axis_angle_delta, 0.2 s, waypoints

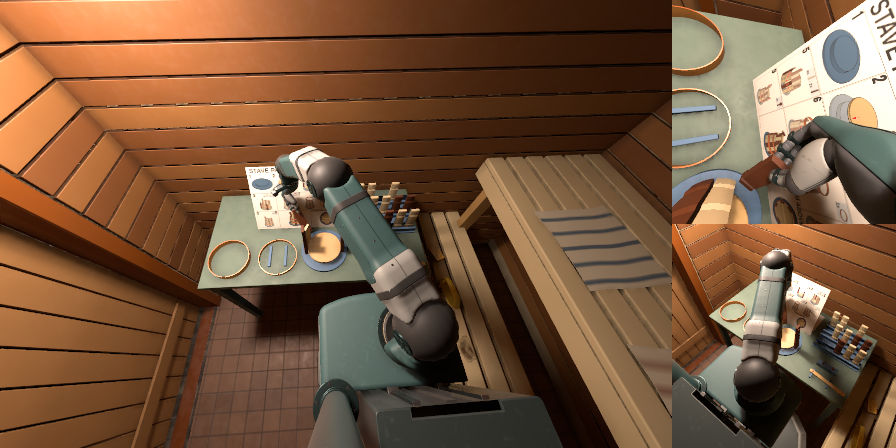R 587 301 952, -43 -34 -83, 66 51 -55, 7, tips 15 35 124, 24 58 125, 6 57 125. Base. Head -4 58. Camera 10 169 1744, 53 -4 -85, -7 -100 0

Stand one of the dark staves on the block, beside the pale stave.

position: 0.0 0.0 -0.8; rotation: 0.78 -0.45 0.43 0.4; gripper: 0.0; thumb: -0.1 1.0 -0.3; index: -0.1 -0.4 -0.1; middle: -0.1 -0.7 -0.3
base: 0.0 0.0 0.0
